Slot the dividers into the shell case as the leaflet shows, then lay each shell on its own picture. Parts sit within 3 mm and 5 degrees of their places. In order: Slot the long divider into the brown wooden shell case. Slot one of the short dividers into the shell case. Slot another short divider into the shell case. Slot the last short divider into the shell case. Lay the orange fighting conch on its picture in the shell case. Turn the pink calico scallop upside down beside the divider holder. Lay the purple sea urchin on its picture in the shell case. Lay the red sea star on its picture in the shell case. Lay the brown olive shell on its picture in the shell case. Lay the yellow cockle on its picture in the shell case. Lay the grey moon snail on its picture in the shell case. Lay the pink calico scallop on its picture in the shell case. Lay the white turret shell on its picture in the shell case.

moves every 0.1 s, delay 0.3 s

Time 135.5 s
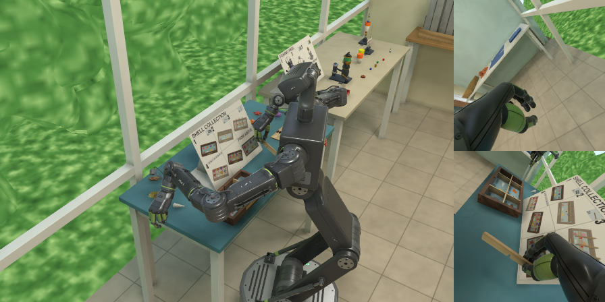C535 R548828733501600501418502443001t515538625i524555626m507554626r490542557l478541552e642772748 L438825581507599487556507583013t515467625i524439626m506439626r490459566l478461559e495774547

R472499445500491501500
R473498445500493501500
R474499445500495501500
R474498445499495501500
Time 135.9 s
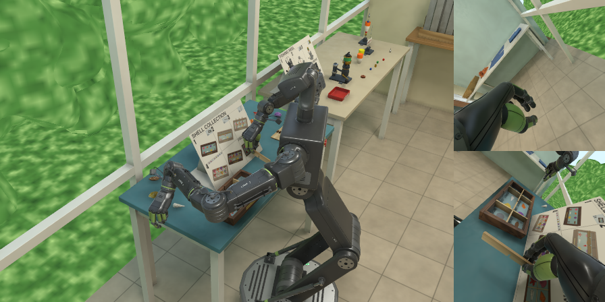C535 R535828711501600502430502429001t515538625i524555626m507554626r490542557l478541552e616760765 L438825581508599487556507583013t515467625i524439626m506439626r490459566l478461559e495774547

R474498445499496501500e414497483
R474499445500496501500
R474499446500496501500
R475499447500496501500
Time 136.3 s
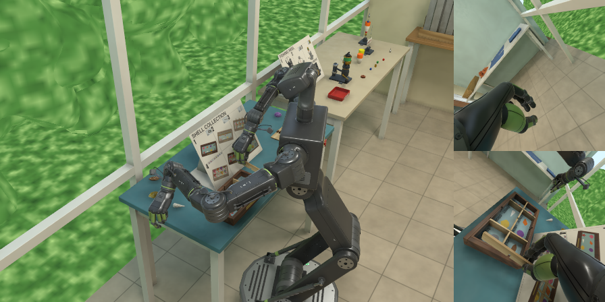C535 R524828687501600502437502422001t515538625i524555626m507554626r490542557l478541552e578756769 L438825580508599487556507583013t515467625i524439626m506439626r490459566l478461559e496774547

R477501450500497501500
R482505462499498501500e462508467
R488509475499498501500
R495509488
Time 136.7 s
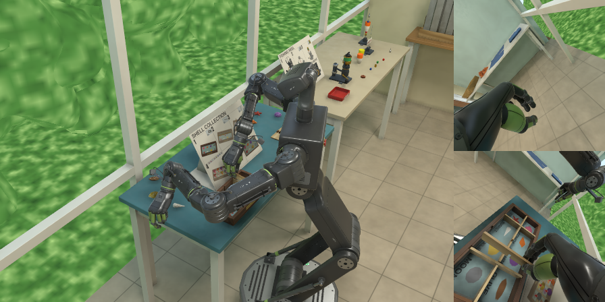C535 R512828663501600503442502418001t515538625i524555626m507554626r490542557l478541552e545758755 L438825580508599487556506583013t515467625i524439626m506439626r490459566l478461559e496774547

R499507497
R500503501
hold
hold
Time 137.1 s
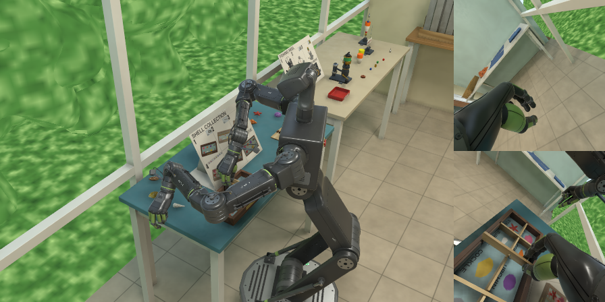C535 R508832653500600502444502417001t515538625i524555626m507554626r490542557l478541552e533761745 L438825580508599487556506583013t515467625i524439626m506439626r490459566l478461559e496774547

hold
hold
R502500502
hold
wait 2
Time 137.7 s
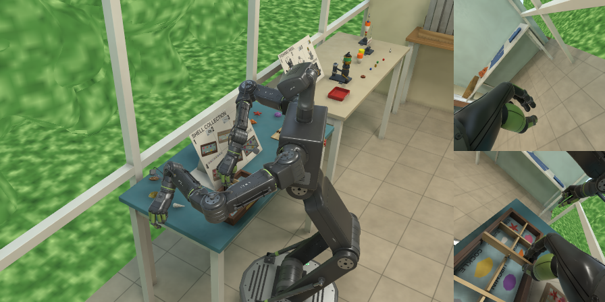C535 R507832653500600502444502417001t515538625i524555626m507554626r490542557l478541552e533762745 L438825580508599487556506583013t515467625i524439626m506439626r490459566l478461559e496774547

R501499501499499500500
R501500501498499500500
R500501501497499499500
R500501501497499499500
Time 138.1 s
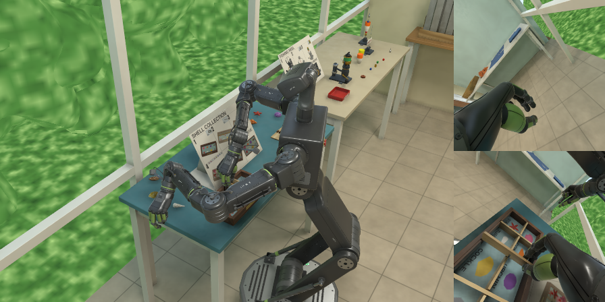C535 R508832653500600502444501417001t515538625i524555626m507554626r490542557l478541552e533762745 L438825580508599487556506583013t515467625i524439626m506439626r490459566l478461559e496774547

R501500501497499500500
R502499500498499500500
R501499500
hold
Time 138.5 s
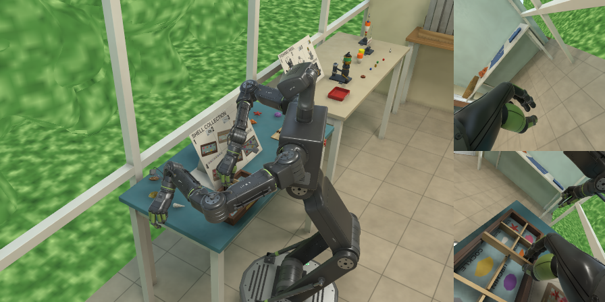C535 R507833654501600498446499416001t515538625i524555626m507554626r490542557l478541552e535763746 L438825580508599487556506583013t515467625i524439626m506439626r490459566l478461559e496774547

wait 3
R501498500t500509497m499496498
hold
R501499500
hold
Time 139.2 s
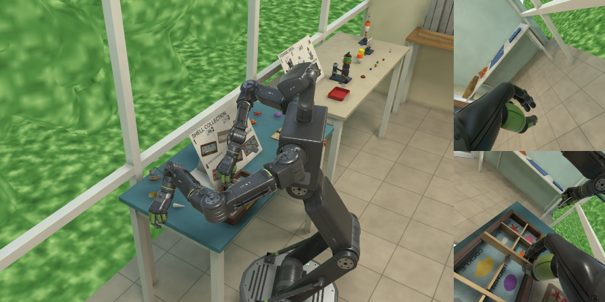C535 R507833654501600496446498416001t515538625i524555626m507554626r490542557l478541552e535763747 L438825580508599487556506583013t515467625i524439626m506439626r490459566l478461559e496774547

hold
R501500500499500500500
hold
R501501500499500499500
R501502500
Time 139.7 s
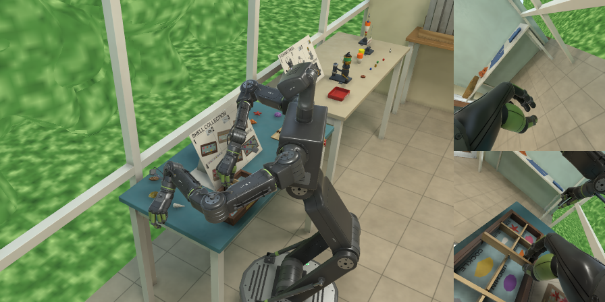C535 R507833654501600496446498416001t515539625i524555626m506554626r490542557l478541552e535763747 L438825580508599487556506583013t515467625i524439626m506439626r490459566l478461559e496774547

R502503500
R502503500
R501503501
R500502501500500501500
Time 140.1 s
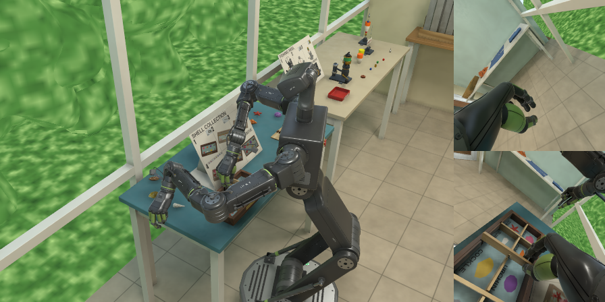C535 R507834653502600495446497416001t515539625i524555626m506554626r490542557l478541552e535763747 L438825580508599487556506583013t515467625i524439626m506439626r490459566l478461559e496774547

R500502501
R501503501
R501504501500500501500
R501504500
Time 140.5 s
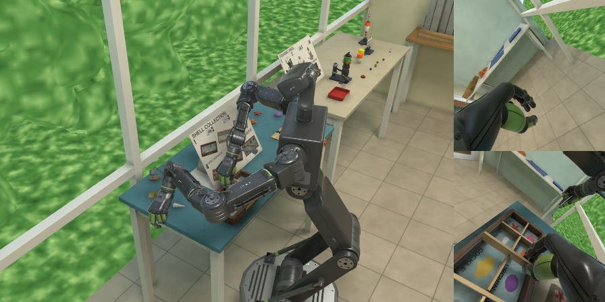C535 R507835653502600495446497416001t515539625i524555626m506554626r490542557l478541552e535765747 L438825580508599487556506583013t515467625i524439626m506439626r490459566l478461559e496774547

R501504500
R501504500
R501504500
R501504501
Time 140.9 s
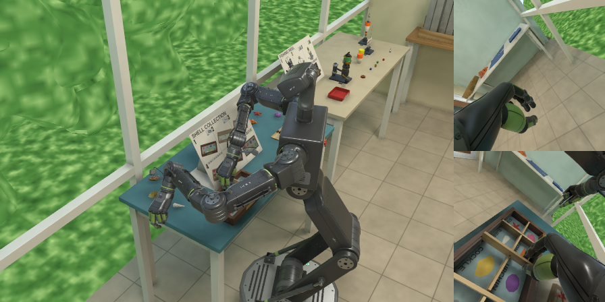C535 R507837653501600495446496416001t515539625i524555626m506554626r490542557l478541552e536767747 L438825580508599487556506583013t515467625i524439626m506439626r490459566l478461559e496774547

R502504501
R501504500
R501504500
R501503500
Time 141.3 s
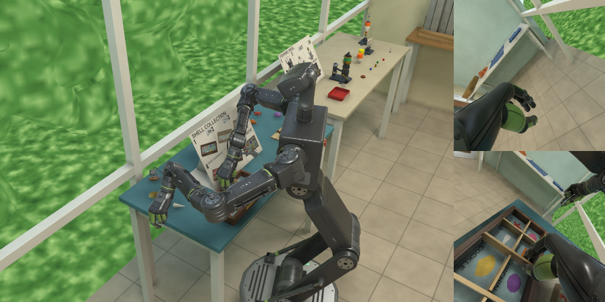C535 R507839653501600495446496416001t515539625i524555626m506554626r490542557l478541552e536768747 L438825580508599487556506583013t515467625i524439626m506439626r490459566l478461559e496774547

R501502500
hold
hold
Rt500506498i499497499m500497499
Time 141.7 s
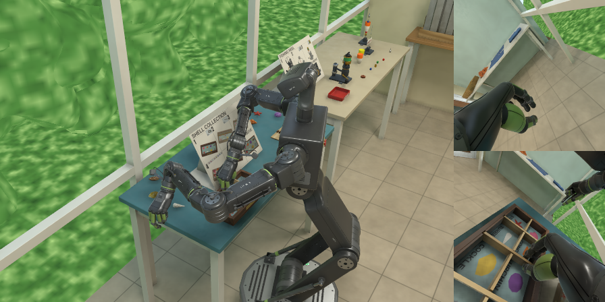C535 R507841653501600495446496416001t515539625i524555626m506554626r490542557l478541552e536770746 L438825580508599487556506583013t515467625i524439626m506439626r490459566l478461559e496774547

Rt500502500i500499500m500499500
Rt500499500i500501500m500501500
R502500501t500497500i500503500m500503500
Rt500495500i500505500m500505500
Rt500494499i500506499m500507499r500499504l500500502
R501499500t500497499m500504499l501497503
Ri500502500l500499503
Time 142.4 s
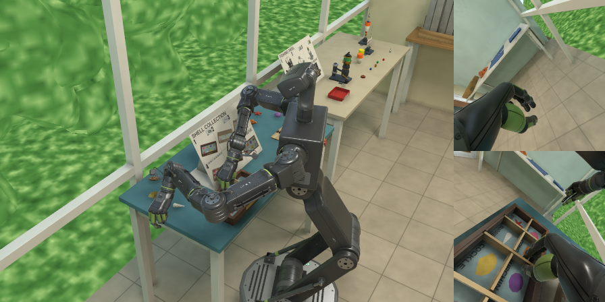C535 R507842653501600495446496416005t515536625i524557626m506556626r490542557l478541552e536770746 L438825580508599487556506583013t515467625i524439626m506439626r490459566l478461559e496774547

R501497500r500500502
R501490500i500499500r500500502l500500502
R501482500
R501476501r500500502e498481501
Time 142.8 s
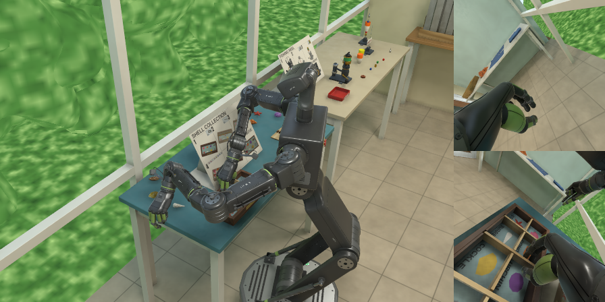C535 R507842653501600495446496416014t515532624i524562625m506561625r490541561l478540555e536770746 L438825580508599487556506583013t515467625i524439626m506439626r490459566l478461559e496774547

R501474501501500500500r500500502l500500502e498478502
R501480500r500500502e498484500
R500489500e499490501
R501496500r500499501l501500501
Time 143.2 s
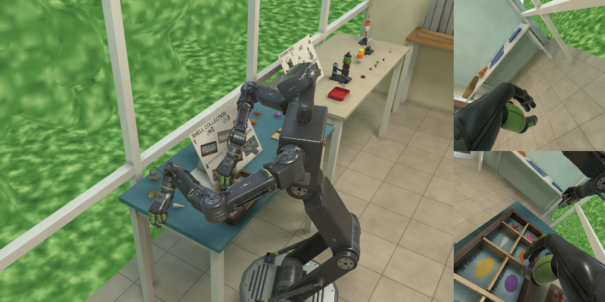C535 R507834653501600495446496416014t515532624i524561625m506561625r490541564l478540557e536765747 L438825580508599487556506583013t515467625i524439626m506439626r490459566l478461559e496774547

Rr500499501
hold
hold
Rt500499501i500503501m500499500
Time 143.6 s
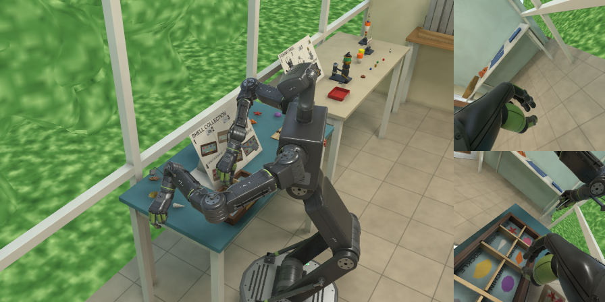C535 R507830653501600496446497416014t515532624i524561625m506561625r490540566l479539559e535760747 L438825580508599487556506583013t515467625i524439626m506439626r490459566l478461559e496774547

Rt500490503i500514503m499494496
Rt500474503i499529503m499482476
Rt500463499i495537499m500482460
Rt500465496i492531495m501491459
Ri494517495m501499476
Ri496507498m501500491
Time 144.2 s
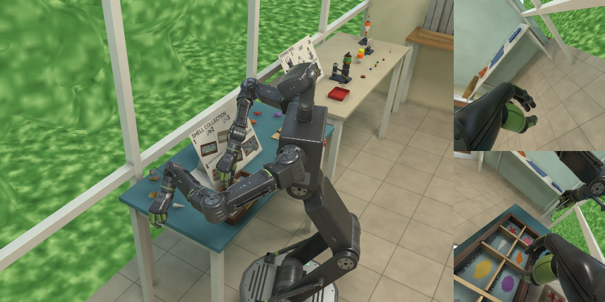C535 R507830653501600496446497416034t515516627i523582629m505547610r490540566l479540559e535760747 L438825580508599487556506583013t515467625i524439626m506439626r490459566l478461559e496774547

Rm500501495
hold
R501497501t500512501i499490501
R501489501500502500500t500516502i499482502
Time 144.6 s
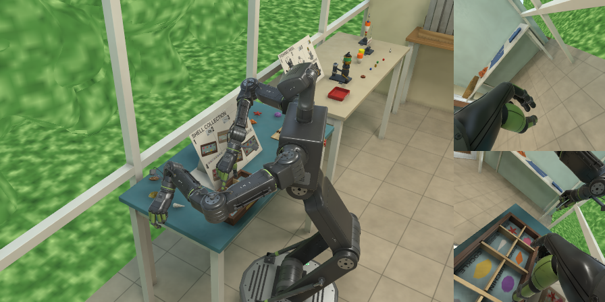C535 R507830653501600496446497416070t515488623i516604624m506542578r490540566l479540559e535760747 L438825580508599487556506583013t515467625i524439626m506439626r490459566l478461559e496774547

R501478500500503501500t500515501i499483501
R501463500500504501500t500512500i500487500
R501451500500506500500t500511500i500488500
R501444500500507499500t500512500i500489500e505463502
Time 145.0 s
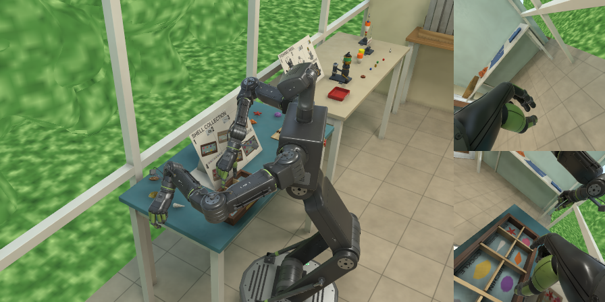C535 R507827653501600496445497417053t515500625i515592625m506544574r490540566l479540559e535759747 L438825580508599487556506583013t515467625i524439626m506439626r490459566l478461559e496774547

R501442501500507500500t500510500i500495500e507460499
R501441501500508500500t500503500i500497500e510460500
R502441505500508500500t500502500e514464500
R505444515500510500500t500499500i500498500e523470508
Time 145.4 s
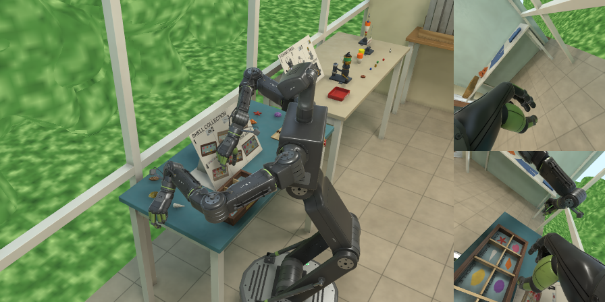C535 R507805653500600496437497422032t515514625i515577625m506544574r490540566l479540559e537747748 L438825580508599487556506583013t515467625i524439626m506439626r490459566l478461559e496774547

R507451528500512500500t501505499i501494499m500500498r500500498l500500499e533479516
R510462541501514499500t500501500i500499500m500499500r499500500l500500501
R511471550501514499500t500505499i500495499m500500499r500500499l500499500
R511479555500514500500t500499500i500502500m500500501r500500501l500500501
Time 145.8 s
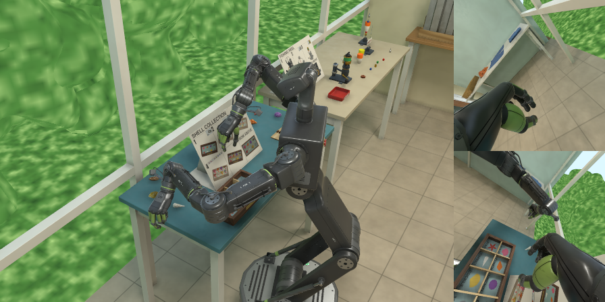C535 R508780658499600495427496432029t515516625i515576625m506544574r490540566l479540559e544731750 L437825580508599487556506583013t515467625i524439626m506439626r490459566l478461559e496773547

R512486557501514500500i500502500
R513492558501514499500
R512495558501514499500t500499500e552523516
R512498558501514499500e550524511
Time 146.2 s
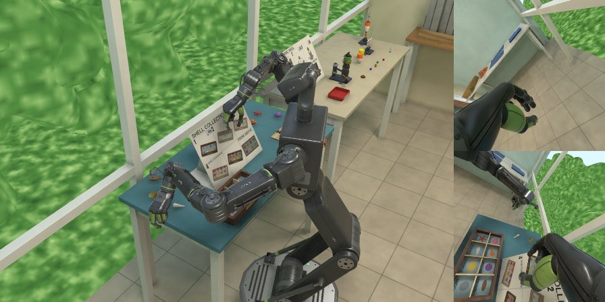C535 R513769680498600496414496449024t515519624i515573625m506544573r490540565l479539559e565731761 L438825580508599487556506583013t515467625i524439626m506439626r490459566l478461559e496774547

R512499558501513499500
R512500559501513499500
R512501559502513499500
R512501559502513500500
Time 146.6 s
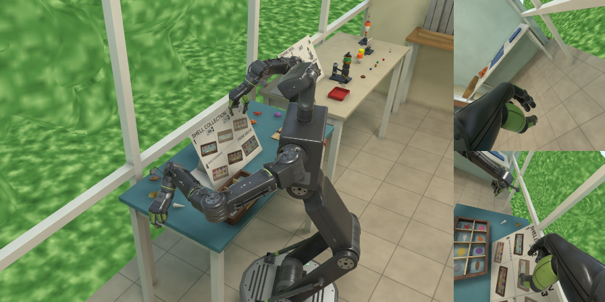C535 R518767705498600496405497469027t515518624i515575625m506544574r490540566l479539560e588742768 L438825580508599487556506583013t515467625i524439626m506439626r490459566l478461559e496774547

R512500558501514500500
R512500558501514499500
R512500558502513499500
R512500558502513499500e515512495
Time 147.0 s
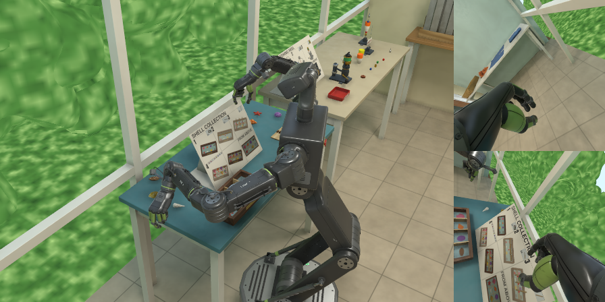C535 R524767731497600497401497488027t515518624i515575625m506544574r490540566l479539560e606753768 L438825580508599487556506583013t515467625i524439626m506439626r490459566l478461559e496774547

R512499557501513499500e510512496
R512499557501513499500
R512499557502513500500
R512500557502514500500
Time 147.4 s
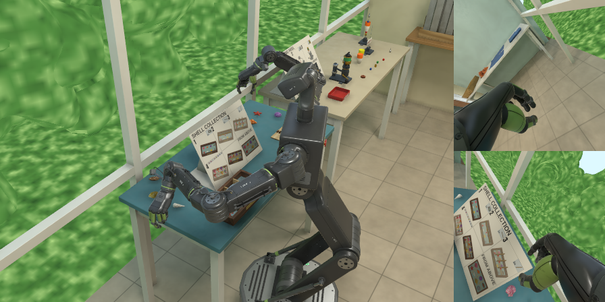C535 R529767757498600498400498508027t515518624i515575625m506544574r490540566l479539560e615760766 L438825581508599487556506583013t515467625i524439626m506439626r490459566l478461559e496774547

R512500557501514499500
R512502557501514499500
R511507556502514499500
R510519551502514499500e498504500
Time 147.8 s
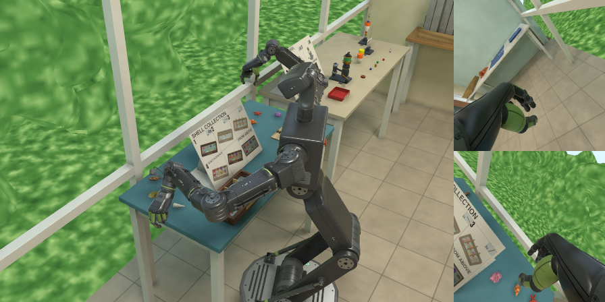C535 R534767782498600499404498528027t515518624i515575625m506544574r490540566l479539560e618762764 L438825581508599487556507583013t515467625i524439626m506439626r490459566l478461559e496774547

R509531544501514500500e502506499
R507542533501514500500
R505552522502513499500
R503556511502511500500
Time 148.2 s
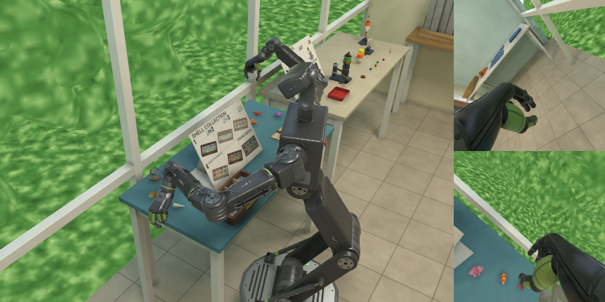C535 R539774806499600499412500548027t515518624i515575625m506544574r490540566l479539560e618762765 L438825581508599487556506583013t515467625i524439626m506439626r490459566l478461559e496774547

R502558504501509500500e512507494
R501559500501508500500e509507495
R500558499501507501500e505505497
R500555499501507501500e500501500
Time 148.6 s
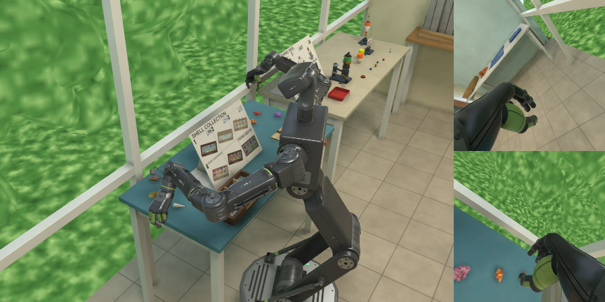C535 R541796815500600500422500563027t515518624i515575625m506544574r490540566l479539560e623764762 L438825581507599487556507583013t515467625i524439626m506439626r490459566l478461559e496774547

R501551499501506500500e498498501
R501540498501504500500e496498502
R501528498501503500500
R501517499
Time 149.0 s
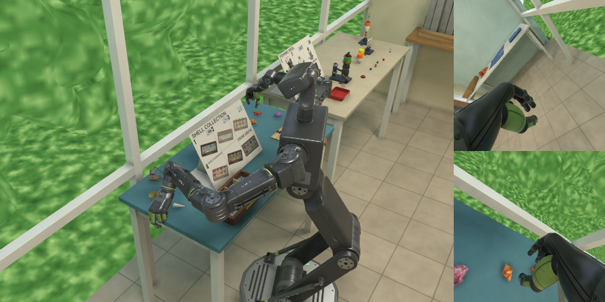C535 R541822815499600500429500571027t515518624i515575625m506544574r490540566l479539560e625766761 L438825581508599487556507583013t515467625i524439626m506439626r490459566l478461559e496774547

R501508499
hold
hold
hold
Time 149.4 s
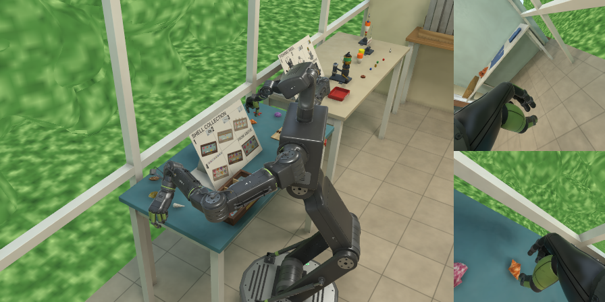C535 R541834815500600500432500573027t515518624i515575625m506544574r490540566l479539560e623765762 L438825581508599487556507583013t515467625i524439626m506439626r490459566l478461559e496774547

hold
hold
R500498497
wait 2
R500500499
R500508498
